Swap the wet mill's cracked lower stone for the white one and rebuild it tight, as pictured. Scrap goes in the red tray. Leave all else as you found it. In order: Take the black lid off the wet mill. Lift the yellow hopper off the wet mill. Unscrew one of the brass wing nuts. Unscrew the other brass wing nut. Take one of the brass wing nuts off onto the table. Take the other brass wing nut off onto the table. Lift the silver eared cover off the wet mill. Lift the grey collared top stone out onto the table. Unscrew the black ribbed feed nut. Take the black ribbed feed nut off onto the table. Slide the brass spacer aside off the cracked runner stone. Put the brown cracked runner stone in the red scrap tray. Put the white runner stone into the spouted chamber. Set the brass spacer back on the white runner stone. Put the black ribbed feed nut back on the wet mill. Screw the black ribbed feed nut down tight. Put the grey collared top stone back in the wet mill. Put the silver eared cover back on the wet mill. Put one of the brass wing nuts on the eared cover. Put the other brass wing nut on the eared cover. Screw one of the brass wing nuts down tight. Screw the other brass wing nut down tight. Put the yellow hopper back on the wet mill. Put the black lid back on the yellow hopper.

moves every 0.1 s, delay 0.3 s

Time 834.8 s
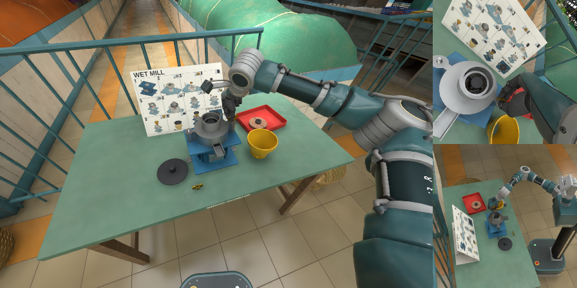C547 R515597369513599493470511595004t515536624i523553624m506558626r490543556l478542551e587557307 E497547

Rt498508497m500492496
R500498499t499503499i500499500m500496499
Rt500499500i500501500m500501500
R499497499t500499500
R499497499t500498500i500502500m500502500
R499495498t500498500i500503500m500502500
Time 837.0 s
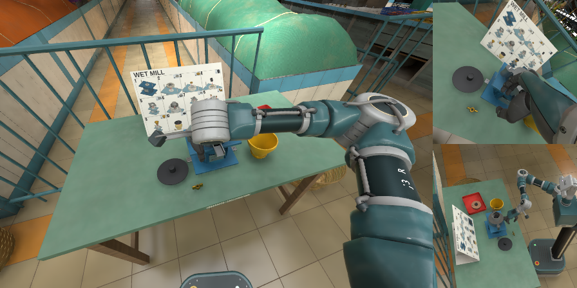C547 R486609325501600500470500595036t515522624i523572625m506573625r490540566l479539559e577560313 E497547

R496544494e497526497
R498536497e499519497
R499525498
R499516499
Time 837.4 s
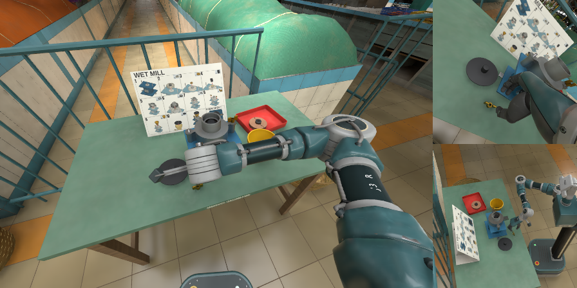C547 R484627322500600500470501595036t515522624i523572625m506573625r490540566l479539559e573574313 E497547

R499507499
hold
hold
hold
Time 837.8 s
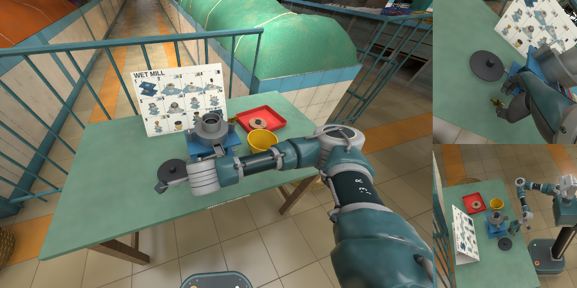C547 R484635321500600500470500595036t515522624i523572625m506573625r490540566l479539559e573578313 E497547

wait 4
R500505499500498500500t500501500i500499500m500498500
R500510500500496500500t500504500i500497500m500495500
R500516500500496500500
R500518499500496500500t500504500i500496500m500495500
R499515499t500503500i500497500m500495500
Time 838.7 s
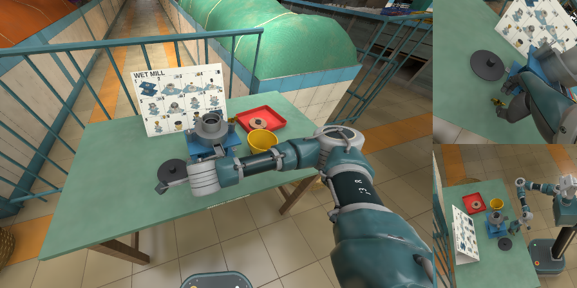C547 R484637322500600500467500594033t515523624i523571625m506571625r490540566l479539559e574579312 E497547

R499509499t500503500i500497500m500495500
R499504499t500503500i500497500m500495500
Rt500503500i500497500m500495500
Rt500503500i500497500m500495500
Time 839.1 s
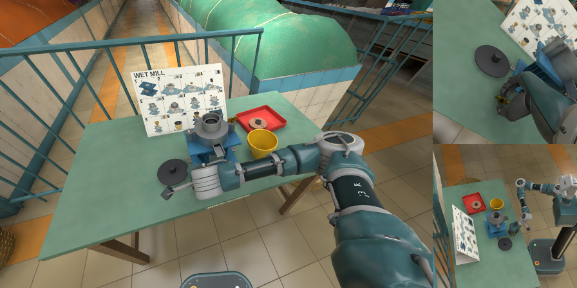C547 R484642322500600500464501593024t515527624i523567625m506565625r490540566l479539559e574582311 E497547

R499500499t500503501i500496501m500495500
Rt499503501m500496500
Rt499504500i500496500
Rt500506500i500494500m500499500
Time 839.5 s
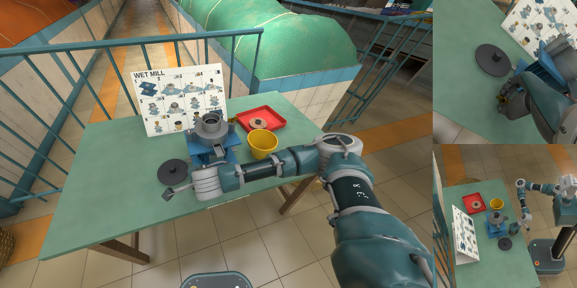C547 R484643322500600500464500593015t516530624i523563625m506559625r490540566l479539559e574582311 E497547

Rt500505499i500497499m500497499
Rt501509497i500496498m500495497r500500498l500500499
Rt501513495i499496498m500492496r500500497l501500497
hold
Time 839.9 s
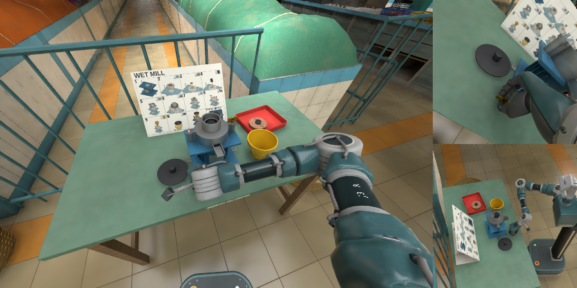C547 R484643322500600499464501593010t515532625i523558626m506558626r490540566l479539559e574582311 E497547

Rt500512496i499496499m500492497r500500497
R499498499t499510497i500497499r500500497l501501498
R499490499t499507498i500498499m500493497l501500498e501492502
R499479500r500500497l500500498e502487503
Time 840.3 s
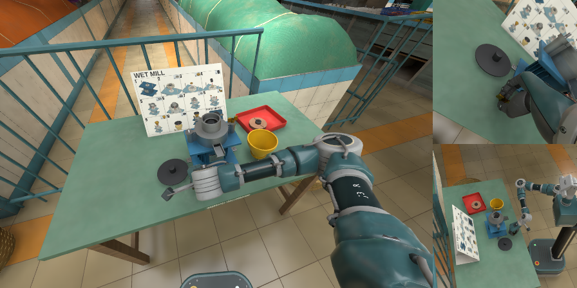C547 R484643322500600500464501593007t516534624i523556625m506557625r490540563l479539557e574582311 E497547

R499465502t499508498m499493497l500500498e502479504
R499454504i500499500r500501497l500500498e502472505
R498448509501501500500e500469505
R497448513t499509497r500501498l500501498e500468504
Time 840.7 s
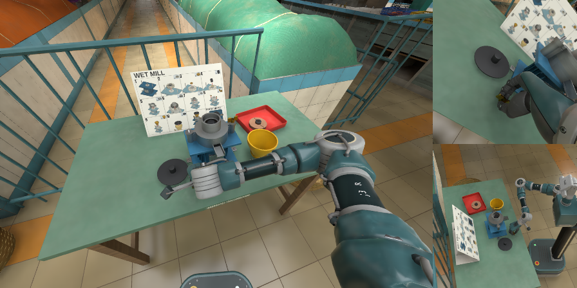C547 R484637322500600499464501593008t516534624i523556624m507557626r490540560l479539554e575578312 E497547

R495450520500501500500
R494453526i499498499r499501498
R494458532500501500500
R493463537500502500500r499501499l500501499
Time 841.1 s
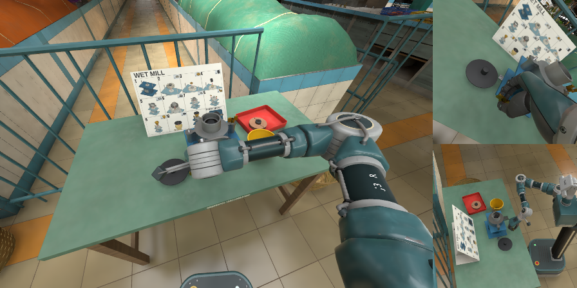C547 R483617326500600500465500594008t516534624i524556625m506557626r490541558l479540552e575564314 E497547

R493471540500503500500
R492479541e488489504
R493487536501502500500e490491503
R495492530m500492496r500501500
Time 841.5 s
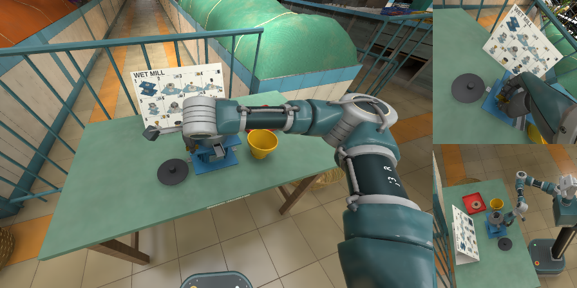C547 R481600340500600500467500594008t516534624i523556624m506557626r490542556l478541551e572557315 E497547

R496496520t499510497
R497497513t498508498i500499500m500493497
R498500506
hold
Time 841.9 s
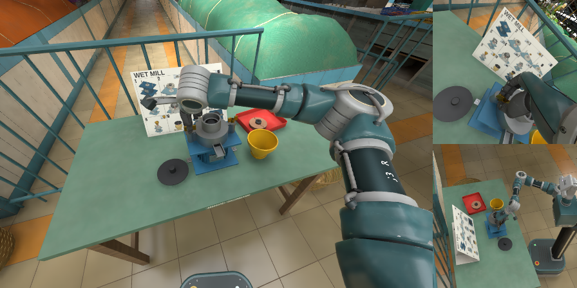C547 R479595354500600500469500595008t516534624i523556624m506557626r490542556l478541551e568554316 E497547

hold
hold
hold
hold
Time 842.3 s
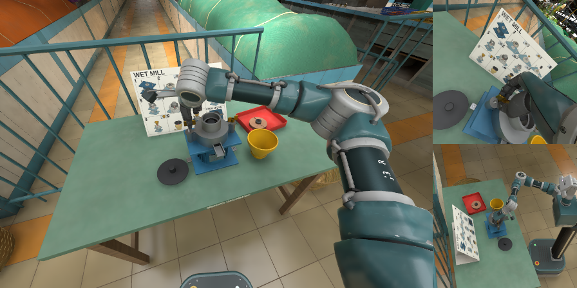C547 R478594357500600500469500595008t515533624i523556625m507557626r490543556l478541551e567554316 E497547

R499500498
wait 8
R498500498
R497501498
R496502497
R496503497501500500500t500508498m499492496
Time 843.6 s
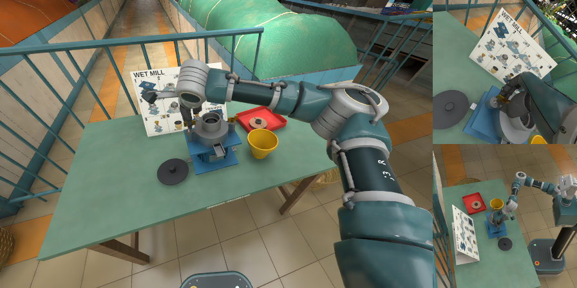C547 R478595357500600500469500595008t515533624i523556625m507557626r490543556l478541551e567554316 E497547

R496504497
R497504498
R499504499
R499505499
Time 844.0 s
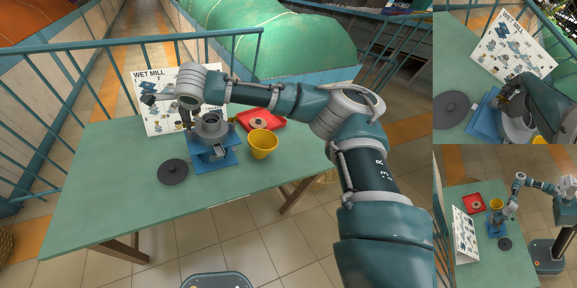C547 R477596356500600501469499595008t516533624i523556625m506557625r490543556l478541551e566555317 E497547

R500505499
R499505498
R499504499
R499502499
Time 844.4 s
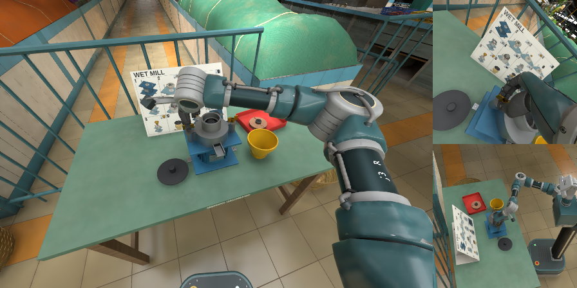C547 R477598356500600501469499595008t516533625i523556625m506557625r490543556l478541551e566556317 E497547

hold
Rt499510497
Rt499511497i500498499m500492496
Rt499506498i500499499m500495498
R499500499t500501500i499500500m500499500
R499499499t500499500i500501500m500501500
R499498499t500498500i500502501m500502500
R499498499t500498500i500503500m500502500
R499497499t500497500i500503500m500503500
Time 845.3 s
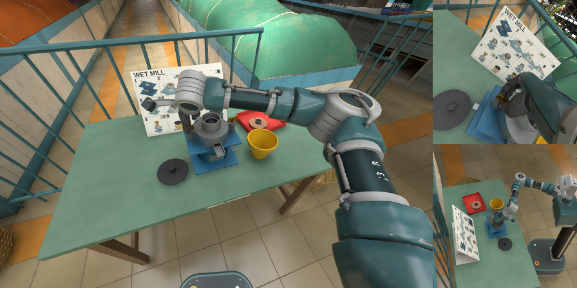C547 R477599356500600501469499595010t516532625i523557625m506558626r490543556l478541551e566557317 E497547

R499494499t499493500i500508500m500509500r500498502l500499501
R499488499t499488500i500514501m500514500r500499504l501498505
R499483499t499490500i500513501m500513500r500497505l500499504
R499480498r500499506l501499506
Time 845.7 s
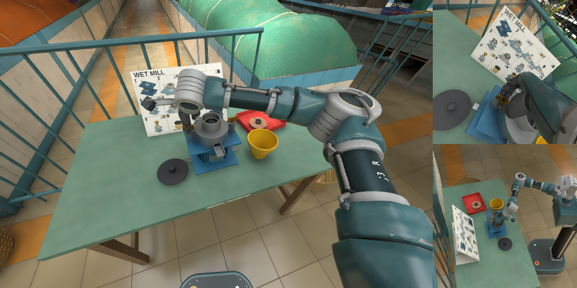C547 R477598356500600501469499595017t516529625i523561625m506562626r490542556l478541551e566556317 E497547

R499484498
R500492498499500500500i500501500r500501503l501499504
R500499499r500500502l500500502
Rr500500502
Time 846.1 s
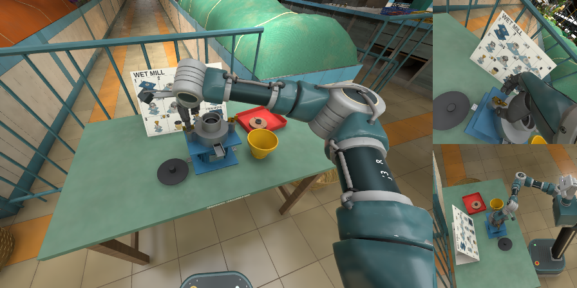C547 R477591356500600501469499595040t515519625i523573626m507574626r490540563l479539557e566553317 E497547

Rl500500501
hold
hold
Rt503502500i501504500
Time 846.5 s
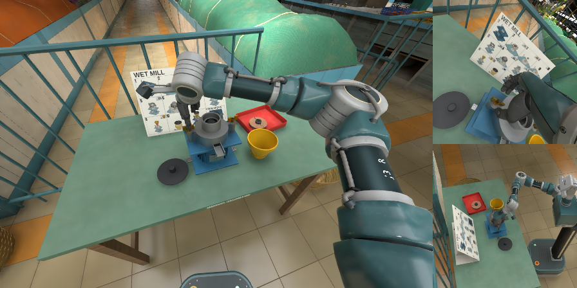C547 R477591356499600500469500595040t515519625i523574626m507575626r490540566l478539559e566553316 E497547

Rt525512499i502519500m500511502r500499504l500500501
Rt547534487i502540493m500528502r499505529l500499511
Rt550554471i502557478m499562489r495542553l493519539
Rt526565457i502550472m498564478r493595534l484561539
Rt496557459i501529479m498547475r493599503l480582514
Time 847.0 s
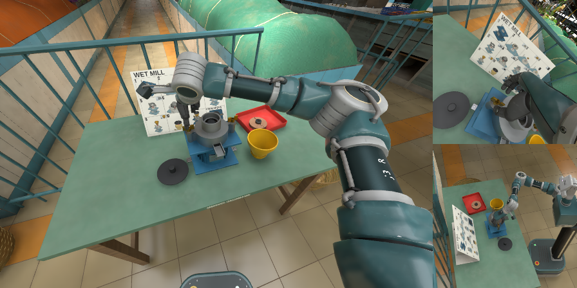C547 R477591356499600500469500595045t539530624i525593625m507586628r490539573l478538562e566553316 E497547

Rt489533475i500511490l486562492
Rt494512490i499499501m499501499r500512492l495522489
Rt497496504i494480517m499478516r501496503l498504495
Rt493482512i491448529m499431519r502461518l500485508
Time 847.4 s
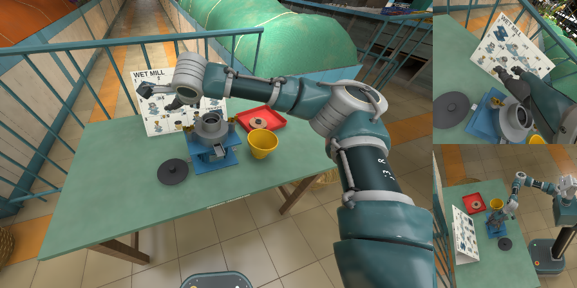C547 R477591356499600500469500595031t563600576i527641599m505650605r482640603l460614595e566553316 E497547

Rt482468513i491421523m501403486r505418501l510446508
Rt471458505i497425508m502419457r507411466l517427485
Rt469461495i500454498m503460455r506441449l515441460
Rt479474494m501491477r503481459l511475460
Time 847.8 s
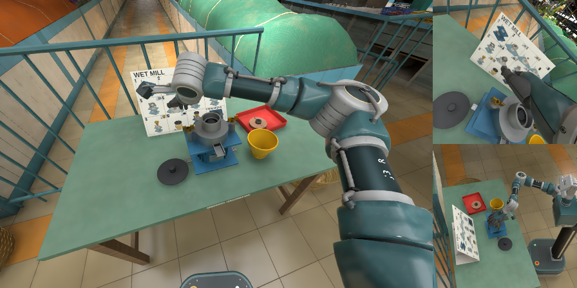C547 R477591356499600500469500595000t554586587i517595627m504583623r484600620l462598601e566553316 E497547

Rt487485497m500498493l504496480
Rt494495497i501496499m500500495r500499495l501500494
R496501501i500497499r500500498
R490503506t499499498
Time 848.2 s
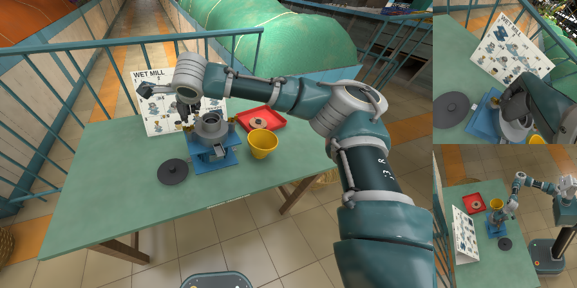C547 R477591356499600500469500595000t523546583i517550625m506543578r490540568l477539561e566553316 E497547

R489507509i500499500
R496511509e497502501
R506513506e506505499
R512510503
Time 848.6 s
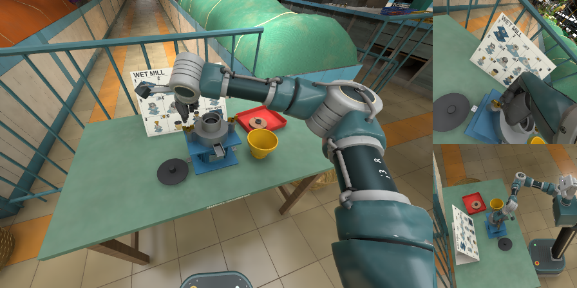C547 R474593359500600500469500595000t521544581i517548624m506544574r490540566l478539560e563554317 E497547

R513507499
R513503495
R512501489
R508500485
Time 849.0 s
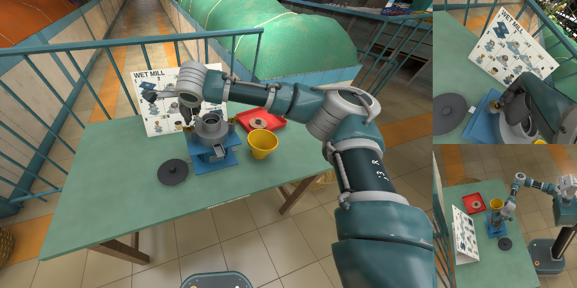C547 R478597360499600500469500595000t521544581i517548624m506544574r490540566l478539560e566556316 E497547

R502500482
R496500482i500498499
R490500484
R484500489i501494498
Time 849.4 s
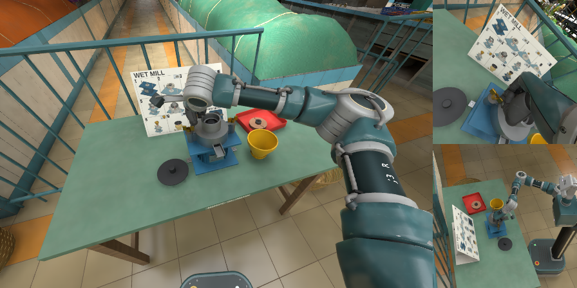C547 R482597354499600501469499595000t521544581i517552626m506544574r490540566l478539560e571557315 E497547

R480500495i502491497
R479500501i501494498e483498505
R483501509e485497504
R490500514i499503501
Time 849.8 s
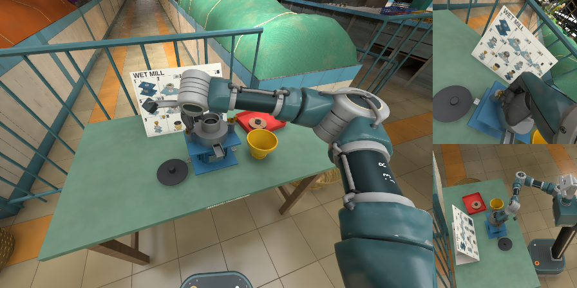C547 R477597351499600500469500595000t521544581i518546624m506544574r490540566l478539560e567557316 E497547

R497500516i499504502
R504500516i499505502
R510500512i499505502
R515500508i499504501
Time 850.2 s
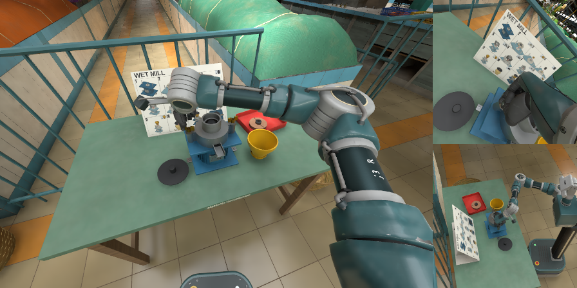C547 R473598356500600500469500595000t521544581i518542622m506544574r490540566l478539560e563556318 E497547

R517500501
R517500495
R514500488i499503501
R508500483i499504501
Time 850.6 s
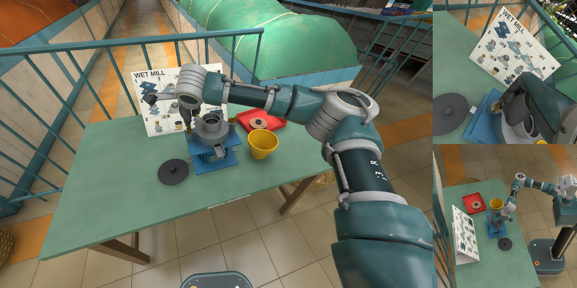C547 R479598360499600500469500595000t521544581i518546624m506544574r490540566l478539560e567557316 E497547

R500500481i499504501
R493500482i500502500
R487500485i500501500
R483500490i500499500e487495504
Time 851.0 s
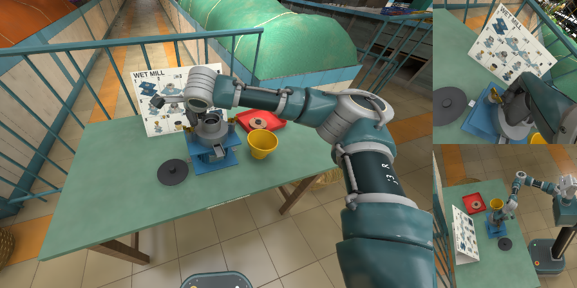C547 R482598355499600501469499595000t521544581i517550625m506544574r490540566l478539560e571557315 E497547

R481500497e483497505
R481500504e482499505
R485500510
R492500515
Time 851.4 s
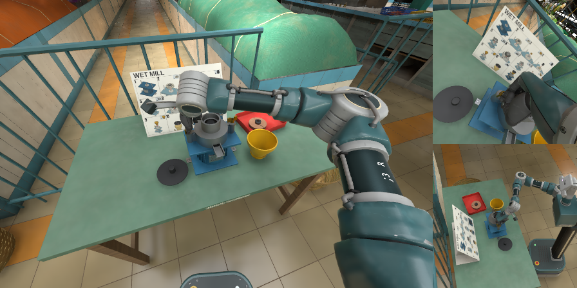C547 R476598351500600500469500595000t521544581i517547624m506544574r490540566l478539560e566556317 E497547

R499500517i499504501
R506500515
R512500511
R516499506
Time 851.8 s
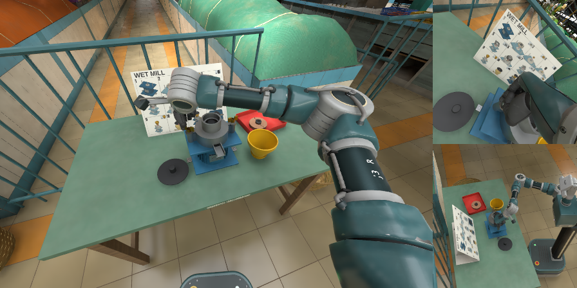C547 R473598357500600500469500595000t521544581i517546624m506544574r490540566l478539560e563556318 E497547

R517500499
R516500492i499505502
R512500486i499505502
R506500483
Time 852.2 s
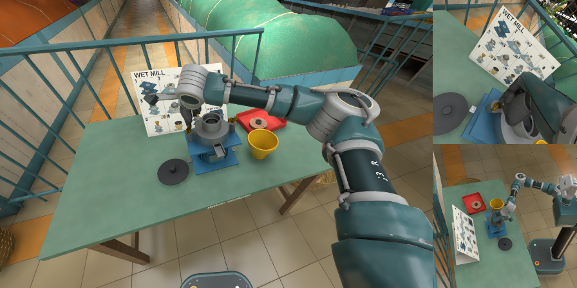C547 R479598360499600500469500595000t521544581i517547624m506544574r490540566l478539560e568557316 E497547

R498500482
R491501483
R485501486i500497499e490496503
R481500492
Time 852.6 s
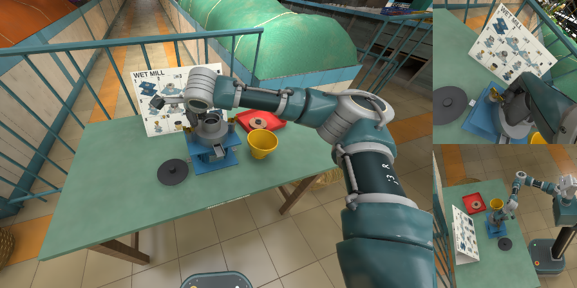C547 R482598354499600500469499595000t521544581i516554626m506544574r490540566l478539560e571557315 E497547

R478500498i501496499
R481499506
R487500512i500501500
R495500516
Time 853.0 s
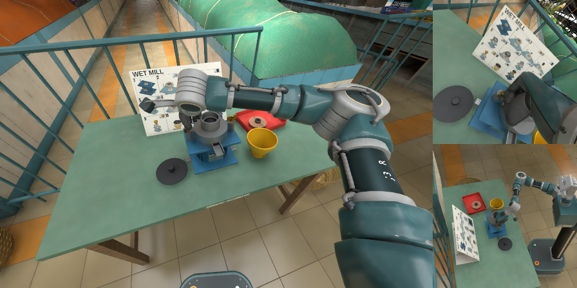C547 R475597352500600500469500595000t521544581i517546624m506544574r490540566l478539560e566555317 E497547

R502500516
R508500514i499502501
R512500510i499503501
R516500504
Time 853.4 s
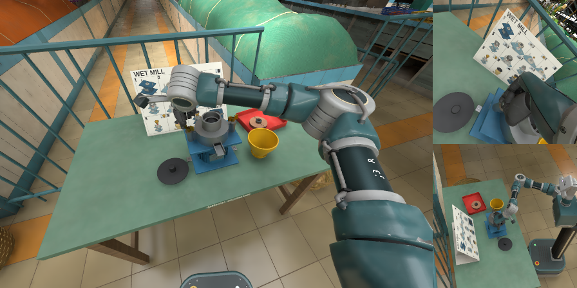C547 R474597358500600500469500595000t521544581i518544623m506544574r490540566l478539560e563555318 E497547

R517500497i499503501
R516500491i499503501
R511500488i500501501
Ri500498500
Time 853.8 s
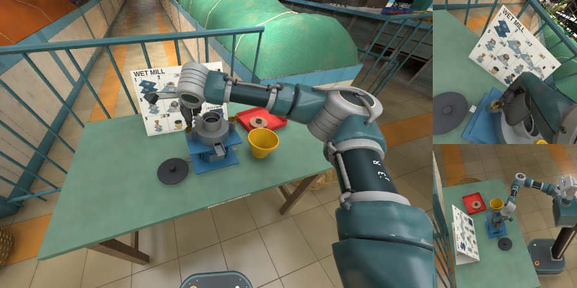C547 R479597360499600500469500595000t521544581i517548624m506544574r490540566l478539560e568556316 E497547

hold
Ri500499500
Ri500498499
Ri500498499
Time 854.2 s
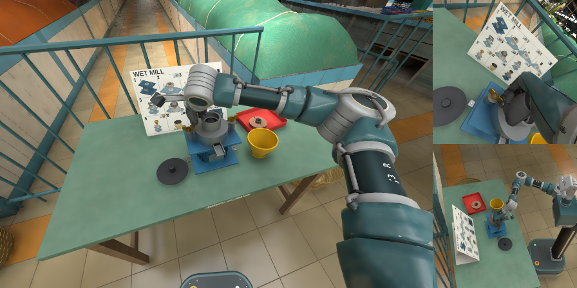C547 R482597357499600500469499595000t521544581i517551625m506544574r490540566l478539560e571556315 E497547

R499500497
R499501495i500497499
R499501492
R499501491
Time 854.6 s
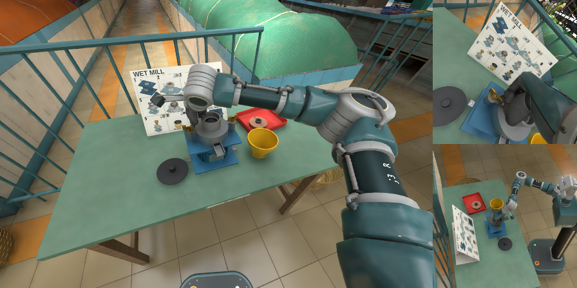C547 R482597357499600500469500595000t521544581i517549625m506544574r490540566l478539560e571556315 E497547

R499500492
R498500492
R496500492
R495500492
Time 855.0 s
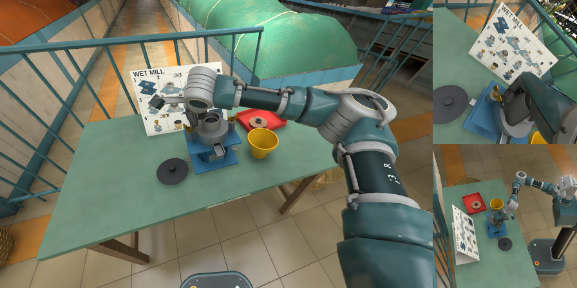C547 R482597355499600500469499595000t521544581i517549625m506544574r490540566l478539560e571556315 E497547

R494500492
R493500492
R492500492
R492500493
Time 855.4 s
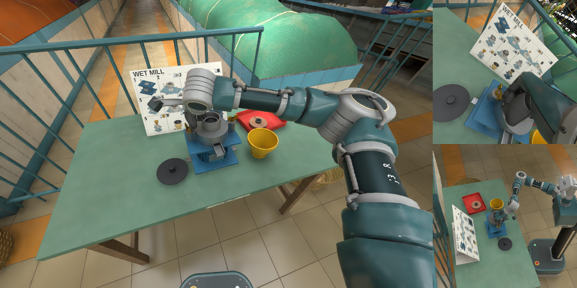C547 R481597353500600500469499595000t521544581i517549625m506544574r490540566l478539560e571556315 E497547

R490500493
R499499499500500500500i501496499
hold
R499500499i501496499
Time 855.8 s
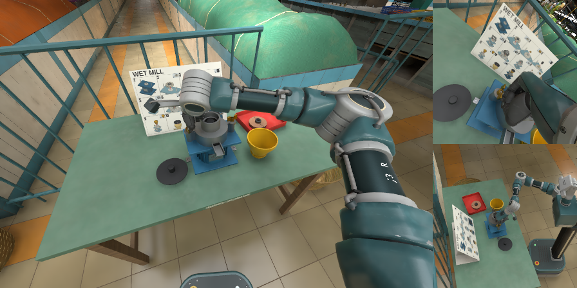C547 R480597352500600500470500595000t521544581i517550625m506544574r490540566l478539560e569556315 E497547

Ri500498499
hold
R498500498
hold
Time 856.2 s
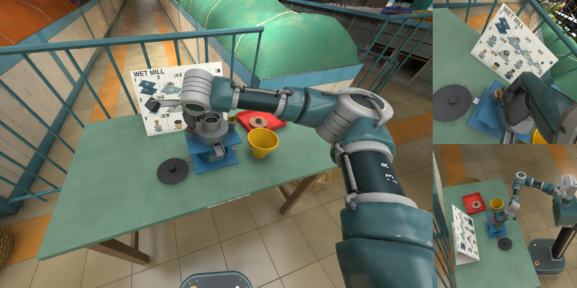C547 R481597352500600500470500595000t521544581i518546624m506544574r490540566l478539560e570557315 E497547

R502498501
R505495506500499500500
R505488507
R504481504i500501501
R512477506t500501500
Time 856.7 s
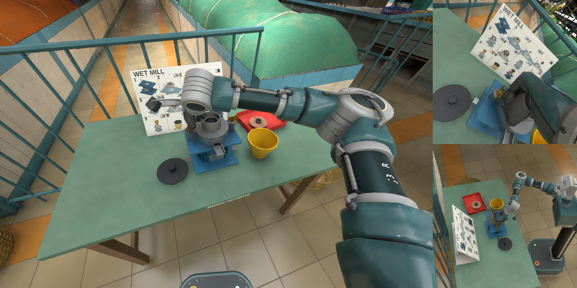C547 R482597354500600500469500595000t521543581i518544623m506544574r490540566l478539560e571556315 E497547

R525478512
R535484517i499503501
R537489519e525497488
R536497518e524501488
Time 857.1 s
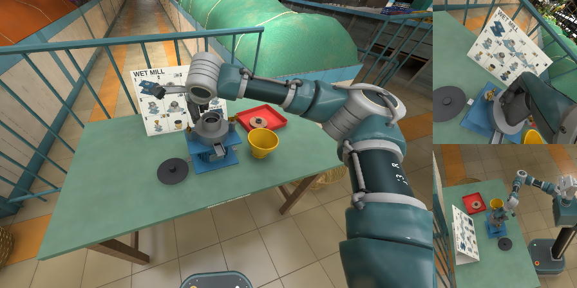C547 R488589357500600500469500595000t521544581i518545624m506544574r490540566l478539560e575553313 E497547

R535502518e523505488
R536510518e523508487
R536516518
R527518514500500499500
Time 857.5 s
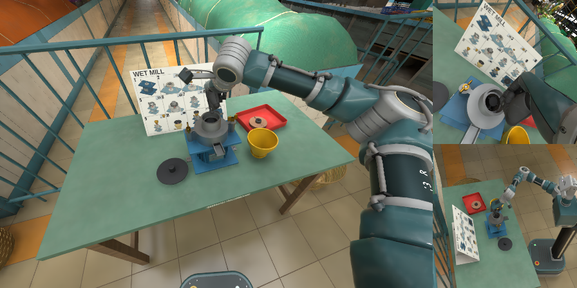C547 R502587365499600500469500595000t521544580i517548624m506544574r490540566l478539560e585554309 E497547

R515516511
R508512507
R510509505
R513505500
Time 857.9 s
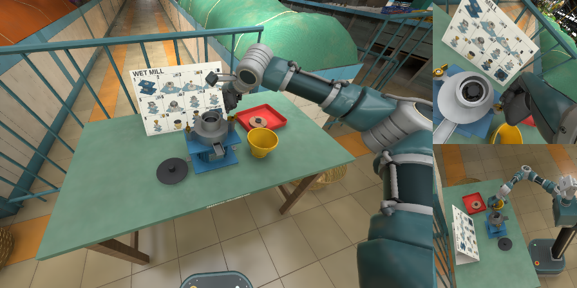C547 R514593372500600500469500595000t521544580i517548624m506544574r490540566l478539560e591557305 E497547

R515502495
R512500489
R509499485
R503500483
